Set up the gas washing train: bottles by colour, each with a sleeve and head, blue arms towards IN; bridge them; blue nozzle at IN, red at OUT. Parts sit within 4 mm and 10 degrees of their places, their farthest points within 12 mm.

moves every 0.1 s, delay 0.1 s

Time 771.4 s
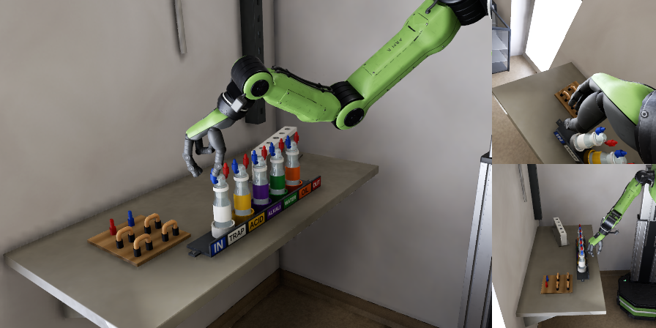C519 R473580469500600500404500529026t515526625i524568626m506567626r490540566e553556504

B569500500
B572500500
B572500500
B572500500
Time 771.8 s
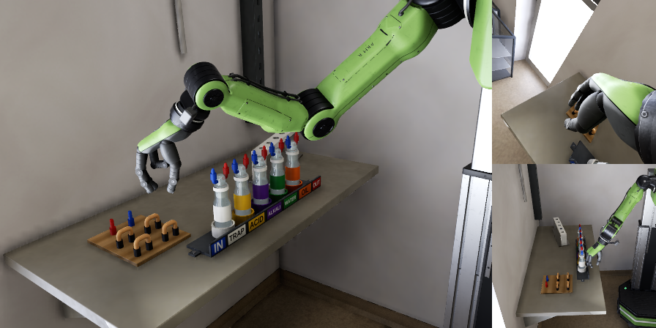C519 R452580449500600500404500529026t515526625i524568626m506567626r490540566e532556484

B569500500
B567500500
B562500500
B557500500
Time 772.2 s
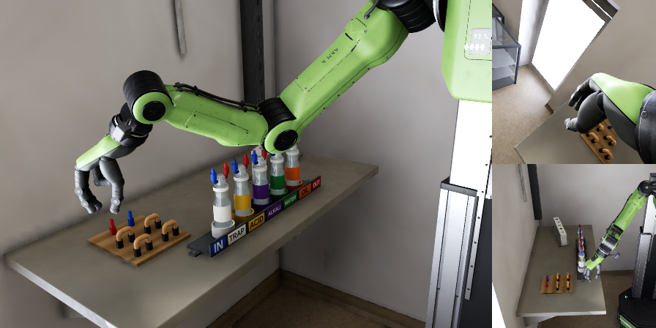C519 R428581426500600500404500529026t515526625i524568626m506567626r490540566e506556459

B550500500
B543500500
B534500500
B526500500
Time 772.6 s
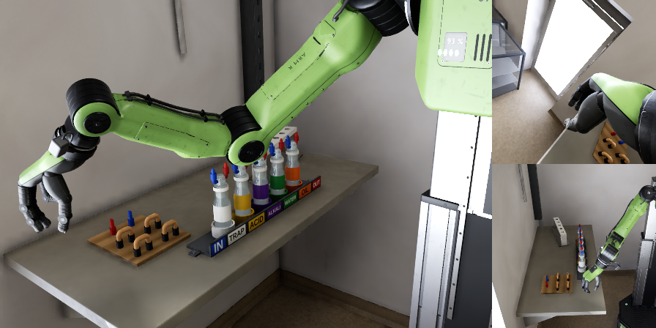C519 R413581412500600500404500529026t515526625i524568626m506567626r490540566e492556447

B517500500
B507500499
B501500492
B499500477
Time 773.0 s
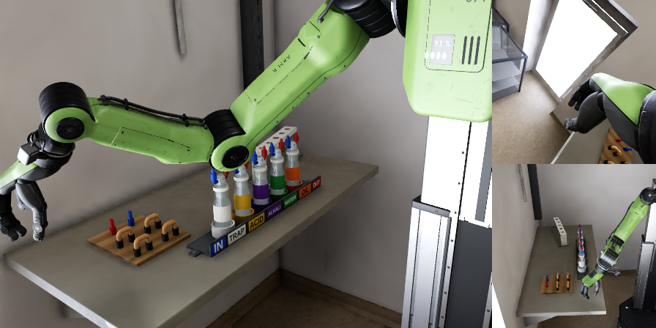C519 R408581408500600500404500529026t515526625i524568626m506567626r490540566e489556444

R501499502 B500500459
B500500445
R499501501 B500500436
B500500431
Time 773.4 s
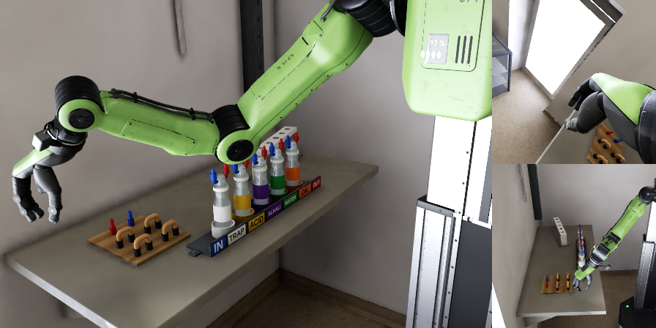C519 R409581432500600500409500541026t515526625i524568626m506567626r490540566e493556459

B500500432
R501499500 B500500438
B500500449
R500500499500500500500 B500500463
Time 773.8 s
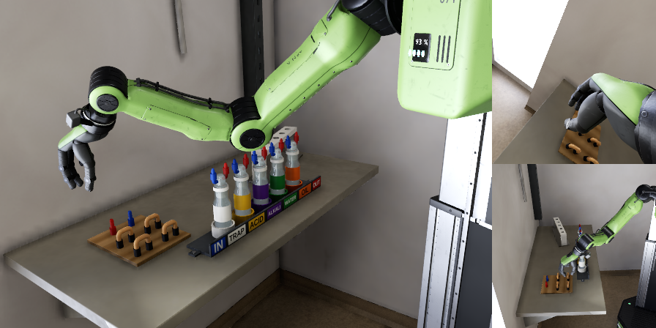C519 R414581467500600500418500558026t515526625i524568626m506567626r490540566e502556477

B500500480
R500500498
hold
hold
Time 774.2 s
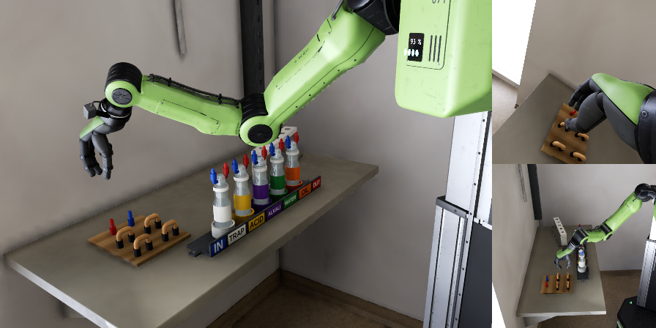C519 R417581476500600500421500562026t515526625i524568626m506567626r490540566e504556480

R500499500
hold
hold
R500502501
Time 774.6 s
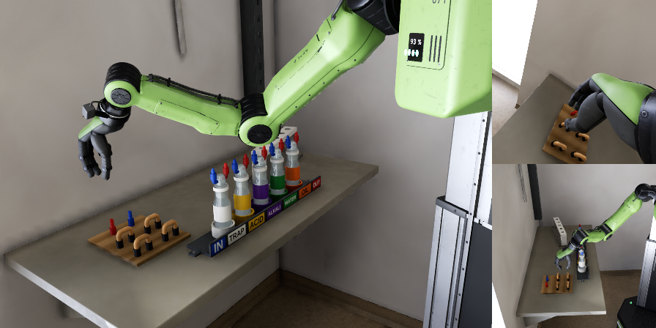C519 R416580475500600500421500562026t515526625i524568626m506567626r490540566e504556480

R500511506500502500500
R501522512500503500500
R502534520500504500500
R502543526500505500500
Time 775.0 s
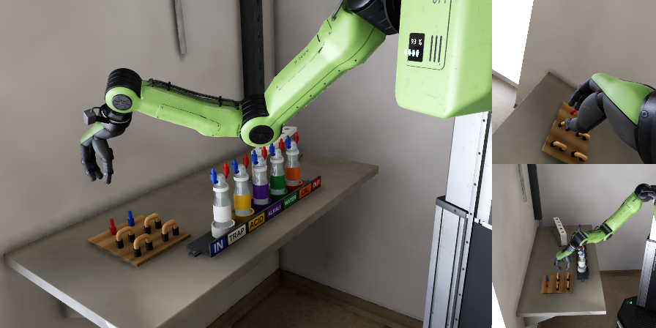C519 R416585478500600500423500563026t515526625i524568626m506567626r490540566e505557481

R502548529500505500500
R502547529500504501500
R502545527
R502541525500501500500
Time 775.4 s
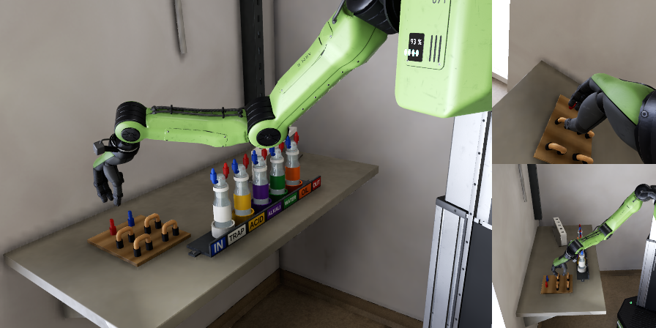C519 R417604489500600500427500568026t515526625i524568626m506567626r490540566e509559484

R502532520
R501522514
R501511507
hold
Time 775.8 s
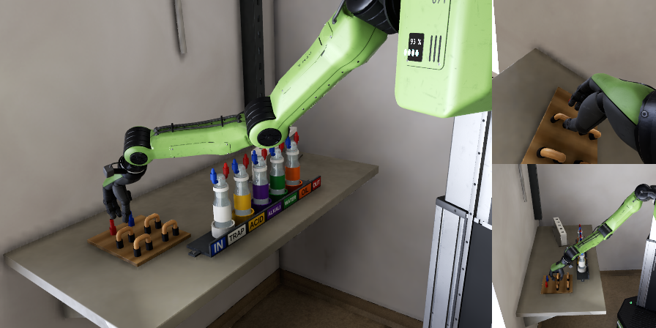C519 R417618498500600500428500569026t515526625i524568626m506567626r490540566e508559484

hold
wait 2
R500500501
hold
R500499501
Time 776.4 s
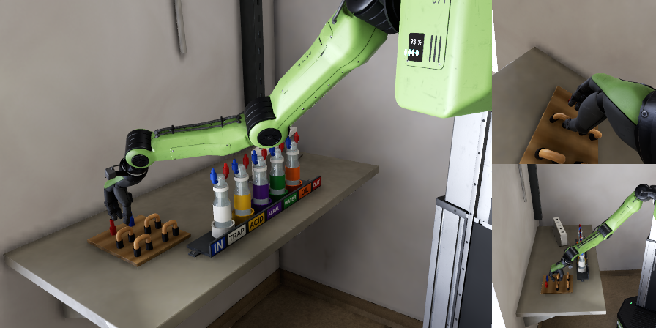C519 R417619498500600500428500569026t515526625i524568626m506567626r490540566e509559484

hold
hold
hold
R500510500500497500500t500504499i500497499m500498499
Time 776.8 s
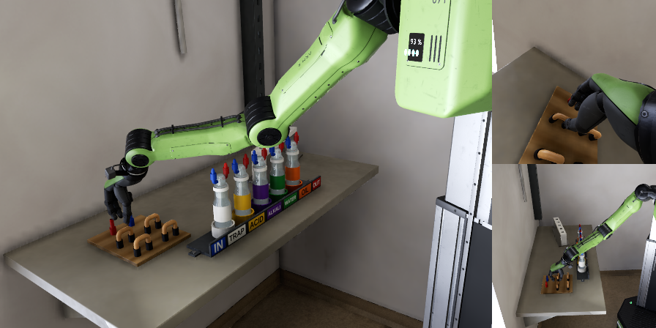C519 R417619499500600500428500569026t515526625i524568626m506567626r490540566e509558484

R500520500500495500500t500508499i500495499m500496499r500500498
R500522500500495500500t500502500i500498500m500499500r500500499
R500516500500496501500t500504499i500498500m500498500r500500499
R500508499t499497500i500501500m500500501r500500501
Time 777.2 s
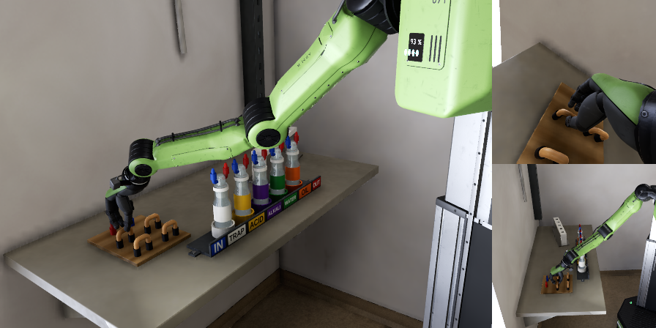C519 R417626499500600500424500565019t515531624i524564625m506565625r490540565e508559482

R501503499
hold
Rt500502501i500497501m500495500
Rt500504500i500496500m500494499
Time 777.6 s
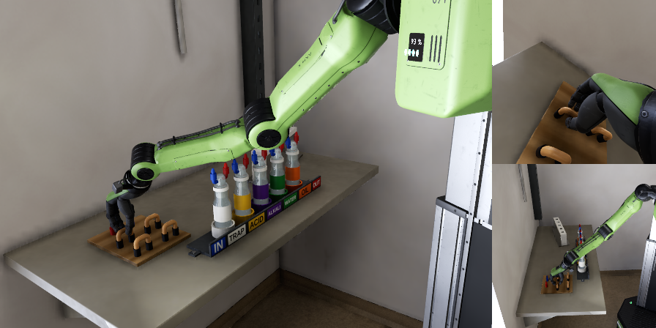C519 R417628499500600500423500564021t515529624i524565625m506565626r490540566e508559482

Rt500504500i500495500m500494499
Rt500505500i500494500m500494500
Ri500495500
Rt500499500i500494500m500501500
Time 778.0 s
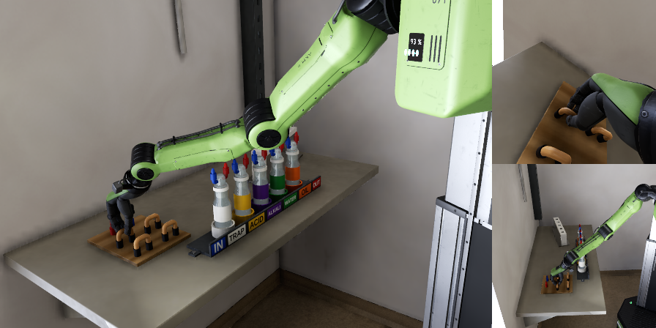C519 R417627499500600500423500564010t515533625i524558626m506557626r490540566e508559482

R500500500t500504499i500498499m500498499
Rt501511496i499496498m500495497r500500498
Rt502518494i498494497m500491496r500500497
Rt502518494i498492497
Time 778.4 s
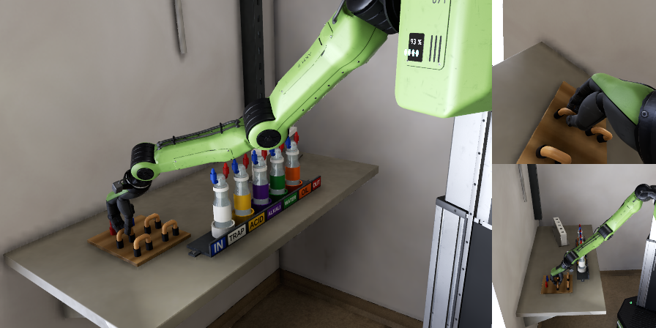C519 R417628499500600500423500564008t515534624i524557625m507557625r490540565e508559482

Rr500500497
Rr500500497
hold
Rr500501497
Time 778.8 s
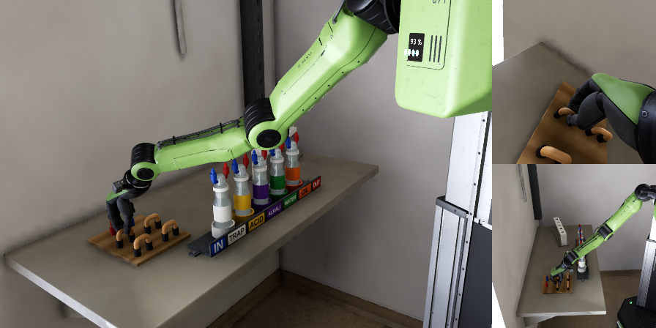C519 R417627499500600500423500564007t515535624i524557625m507557625r490540561e508559482

hold
R500498500
R500489500500503499500m498491496r500501498
R501478498500505499500
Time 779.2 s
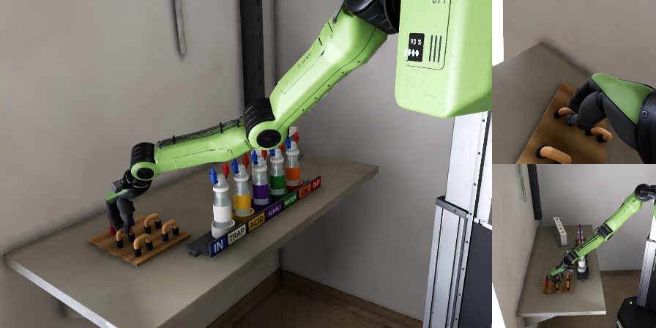C519 R417626499500600500424500565007t515535624i524557625m507557625r490542558e508559482

R503470488500505500500
R508468478500502500500r500501498
R512469467500498500500
R515471459500494500500
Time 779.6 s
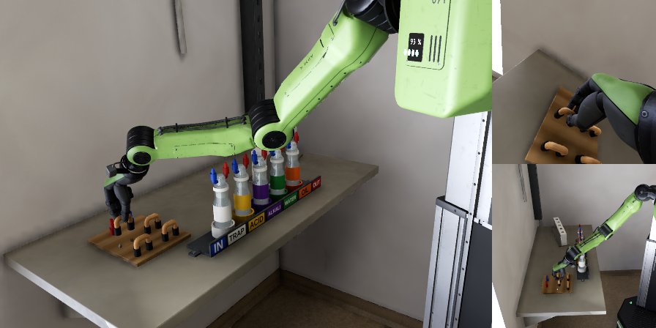C519 R420613491500600500426500567007t515535624i523557625m505556625r490543556e513561485

R516473455500491499500
R515473454500489499500
R515474454500487499500
R515474454500486500500
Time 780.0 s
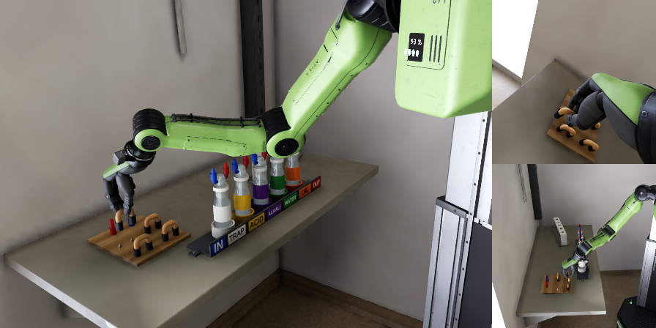C519 R427601473500600500417500555007t515535624i523557625m505556625r490543555e518566483

R515474454500485500500
R515474454500484500500
R515474453500484499500
R515473453500483499500
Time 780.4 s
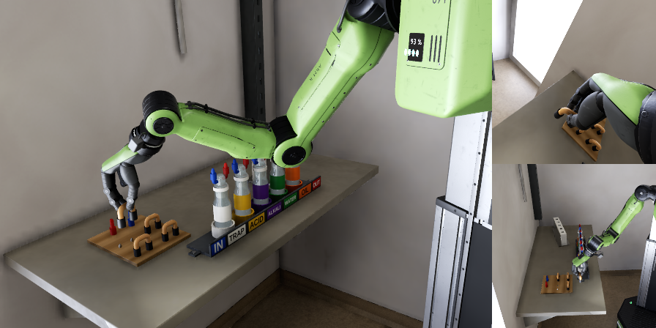C519 R434592457500600501407500538007t515535624i523557625m505556625r490543555e519568479

R515473454500482500500
R515474455500482500500
R515475457500483499500
R513477461500484499500
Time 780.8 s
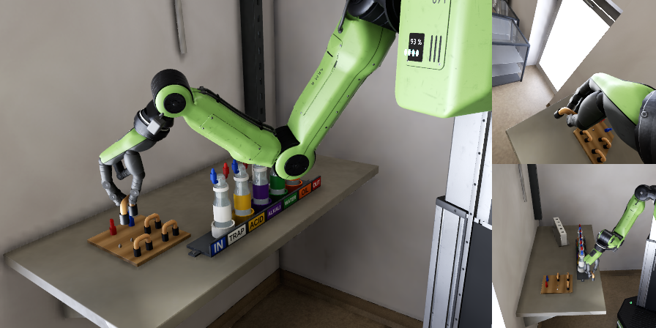C519 R441580438500600501401500513007t515535624i523557625m505556625r490543555e519571468

R510483469500487500500
R507488478500491500500
R504494488499495500500
hold
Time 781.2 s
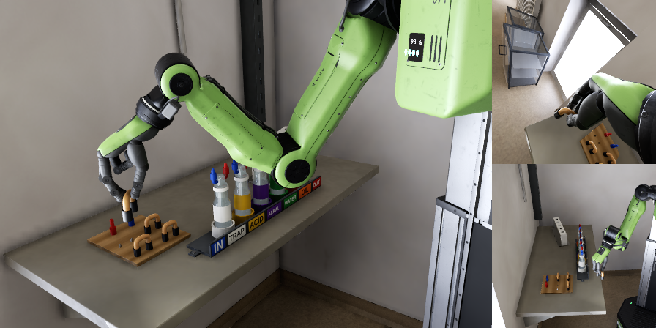C519 R445573427500600500400500495007t515535624i523557625m505556625r490543555e518572456

hold
R500500500
hold
Rt500516494 B500500495
B500500486
B500500474
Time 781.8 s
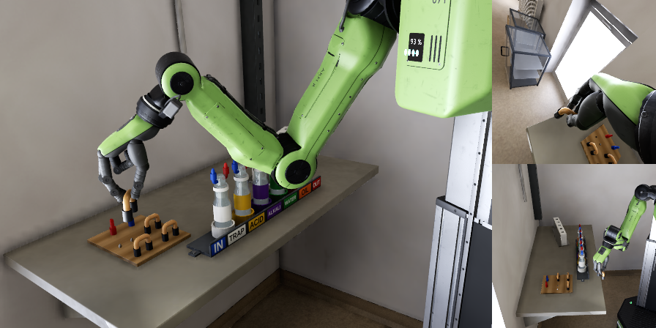C519 R445573427500600500400500495007t515535624i523557625m505556625r490543555e518572456

R501499501500500500500 B500500464
R501499502 B500500454
B500500446
B500500438
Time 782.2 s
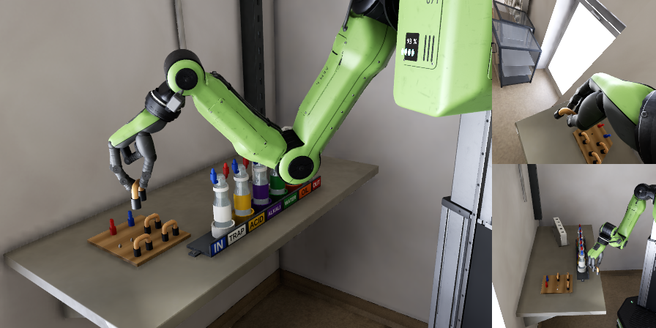C519 R447573445500600500400500507007t514535624i523557625m505557625r490543555e524572467

B500500432
B500500426
R500500501 B500500422
B500500419
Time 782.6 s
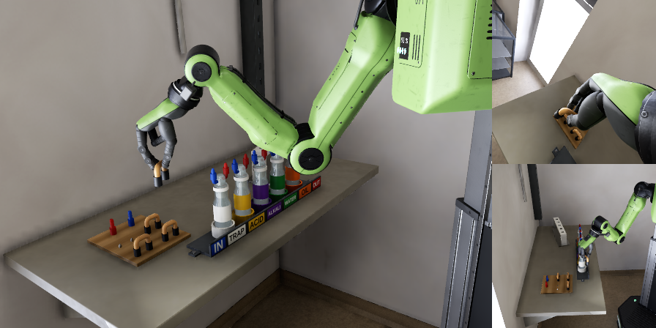C519 R453573470500600500403500525007t514535624i523557625m505557625r490543555e531572477

B500500418
R501500500500500500500 B500500417
B500500418
B500500421
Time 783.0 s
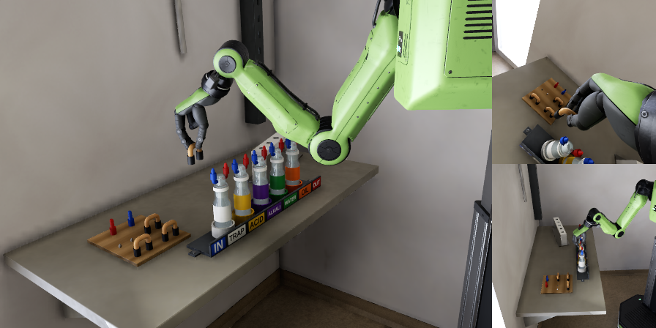C519 R471573506500600500413500550007t514535624i523557625m505557625r490543555e551572492

B500500425
B500500429
B500500436
R499500500 B500500444
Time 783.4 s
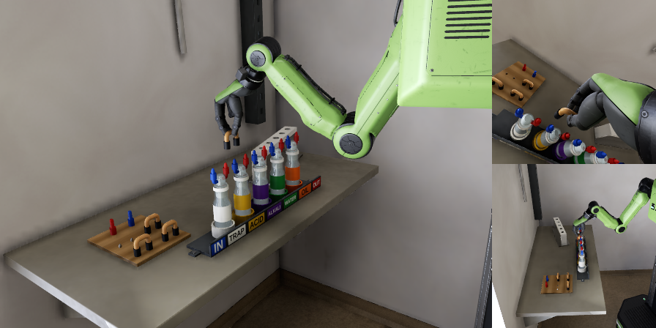C519 R492573530500600500426500567007t514535624i523557625m505557625r490543555e566572500

B500500452
B500500461
B500500471
R499499499 B500500481
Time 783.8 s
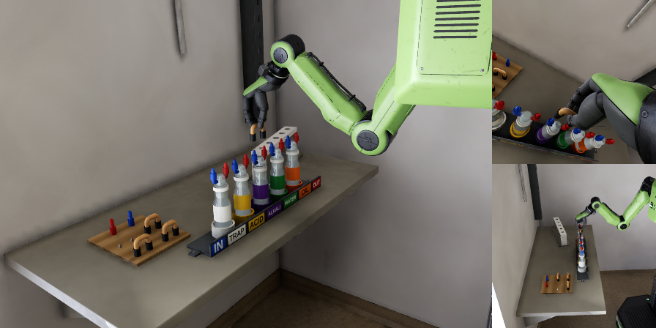C519 R506573541500600500435500576007t514535624i523557625m505557625r490543555e574572502

hold
hold
hold
R493502494500496500500 B500500500
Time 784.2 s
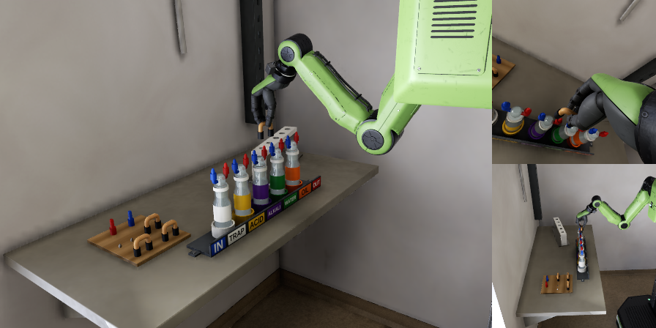C519 R510573544500600500437500578007t514535624i523557625m505557625r490543555e576572502

R486504487500491500500
R479506481500488500500
R476506479500486500500
R479506482500488500500
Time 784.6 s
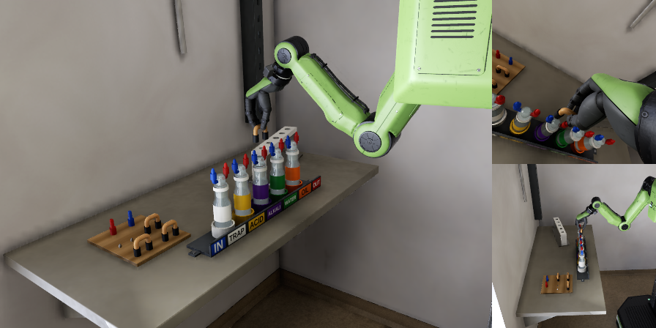C519 R505575540500600500429500571007t514535624i523557625m505557625r490543555e573572498

R485504486500491500500
R492502492
hold
R500500499500500501500
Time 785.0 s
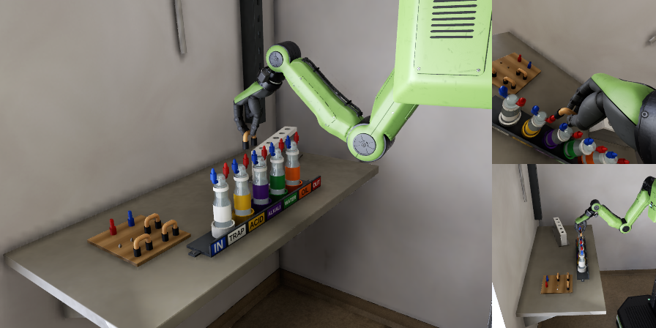C519 R498577533500600500420500561007t514535624i523557625m505557625r490543555e569573493

hold
hold
R500506500498502500500t502518494i498491497m500490496
R500512500496504500500t502520493i498490496m500490495
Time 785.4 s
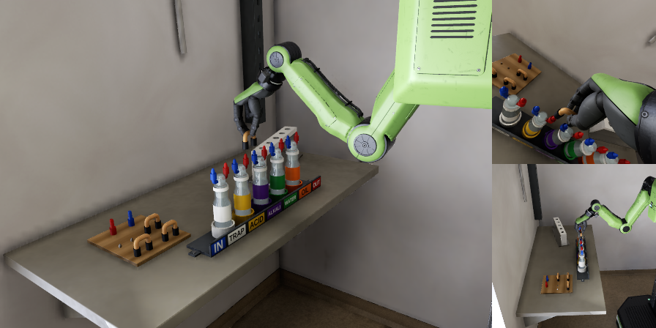C519 R498577533500600500421500561007t514535624i523557625m505557625r490543555e569573492

R501514500
R501512500499501500500
R501511500
R500510500
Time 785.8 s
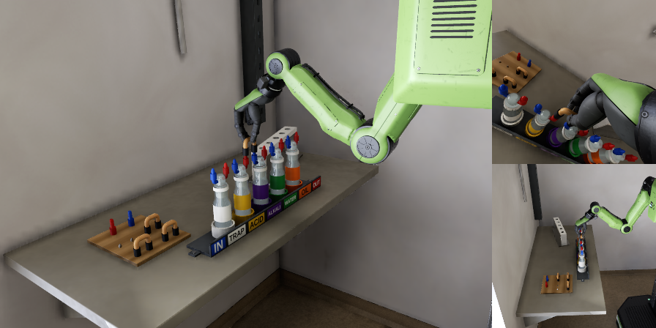C519 R499582533500600497423502564007t514535624i523556625m506556625r490543555e571574491

hold
R500507500
hold
hold
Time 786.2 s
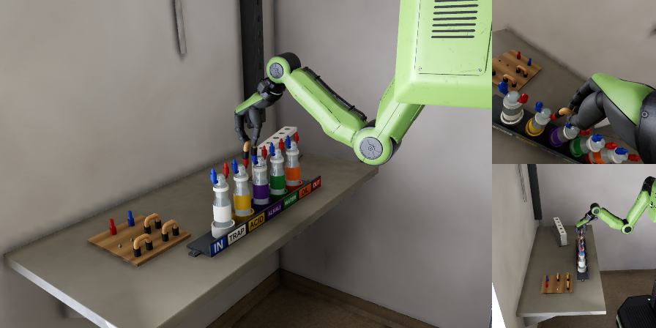C519 R499584533500600497423502564007t514534624i523556625m506556625r490543555e572574491

R500501499t502516495i499493498m500493497
Rt501505498i500498499m500497499
R499501500t500499500i500501500m500501500
Rt500498500i500502500m500502500
